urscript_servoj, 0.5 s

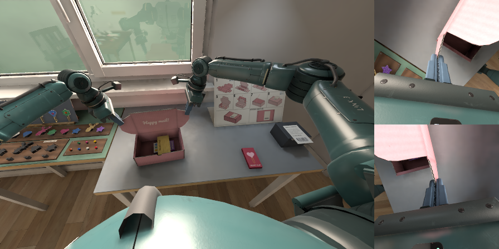R joints 91 35 -96 79 99 -72 -42, 558 -142 178, 7 25 -97, 99 -10 5, 2. L joints 76 35 -73 81 82 -82 -32, 565 148 179, 13 -25 -96, -97 -25 -7, 2. Torso joints 409. Base. Head -15 45. Camera 108 -21 559, 68 -18 -71, -26 -97 0
servoj([1.5833, 0.6045, -1.6699, 1.3824, 1.7348, -1.2558, -0.7294]) # right
rq_move(250) # right
servoj([1.3274, 0.6131, -1.2689, 1.4199, 1.4380, -1.4256, -0.5633]) # left
rq_move(251) # left
set_torso([0.409])
set_base([0.000, 0.000, 0.0000])
set_head([-0.2609, 0.7834])

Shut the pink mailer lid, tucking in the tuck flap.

servoj([1.6655, 0.6872, -1.7945, 1.7773, 1.3924, -1.1092, 0.3861]) # right
rq_move(248) # right
servoj([1.2915, 0.6819, -1.2998, 1.7233, 1.1968, -1.3727, 0.2795]) # left
rq_move(248) # left
set_torso([0.406])
